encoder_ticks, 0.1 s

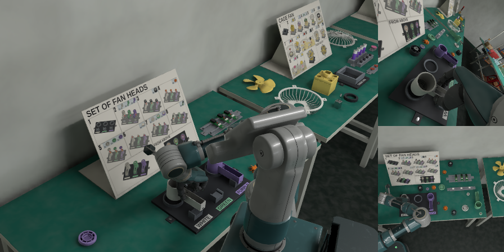R joints 73 85 -91 126 61 -110 152, 327 -414 71, 0 0 -100, -34 -94 0, 19, tips 15 28 124, 24 61 125, 7 63 125, -11 43 56, -22 42 51. Torso joints 662. Base. Camera 16 559 1035, 26 -78 -57, -93 -37 7
2879,3015,1009,3484,2737,801,3776,19,15,28,124,24,61,125,7,63,125,-11,43,56,-22,42,51,662,0,0,2048

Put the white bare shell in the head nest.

2874,3010,1007,3481,2734,804,3781,4,18,46,119,22,49,121,6,57,123,-10,43,56,-21,41,51,662,0,0,2048
